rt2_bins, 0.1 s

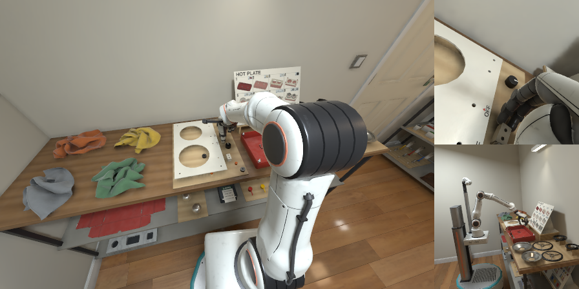R 662 58 34, 0 0 -100, 100 -8 0, 30, tips 22 41 176, 34 92 178, 9 91 178, -14 57 89, -30 56 81. Base. Head -5 45. Camera 23 150 621, 70 -6 -71, -9 -100 0

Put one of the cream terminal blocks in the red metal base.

0 127 126 138 128 128 123 228 128 129 128 128 127 128 128 127 128 128 128 127 128 128 128 128 128 128 128 128
